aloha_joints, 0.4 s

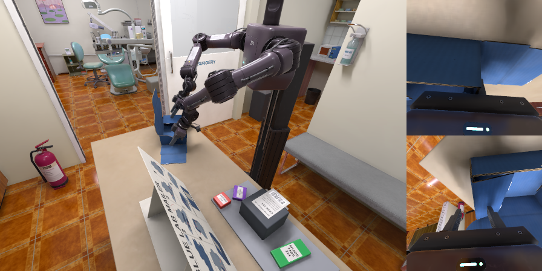R joints 84 36 -113 104 -49 -40 150, 531 -123 89, 54 0 -84, 1 100 0, 60. L joints 77 26 -117 91 -40 -39 146, 536 92 18, 52 -1 -86, 1 100 0, 2. Torso joints 854. Base. Camera 479 922 635, -12 -81 -57, -99 13 2
[1.347, 0.456, -2.050, 1.593, -0.691, -0.687, 2.548, 0.02, 1.464, 0.621, -1.976, 1.809, -0.856, -0.703, 2.626, 0.54, 0.854, 0.000, 0.000, 0.000]

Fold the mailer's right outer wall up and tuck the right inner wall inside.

[1.337, 0.448, -2.055, 1.573, -0.686, -0.677, 2.544, 0.00, 1.398, 0.551, -2.033, 1.705, -0.742, -0.719, 2.576, 0.18, 0.853, 0.000, 0.000, 0.000]
